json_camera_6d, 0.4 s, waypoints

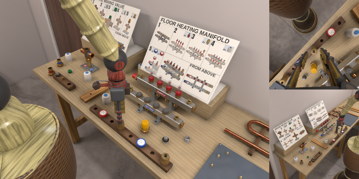R -64 109 871, 1 76 65, -5 -65 76, 47. Base. Camera 760, 0 -76 -65
{"arm": {"position": [-0.064, 0.109, 0.871], "rotation": [-0.999, 0.039, -0.037, -0.053, -0.650, 0.758], "gripper": 0.047}, "base": [0.000, 0.000, 0.000]}

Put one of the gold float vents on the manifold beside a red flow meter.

{"arm": {"position": [-0.061, 0.147, 0.902], "rotation": [-0.999, 0.038, -0.037, -0.052, -0.650, 0.758], "gripper": 0.047}, "base": [0.000, 0.000, 0.000]}
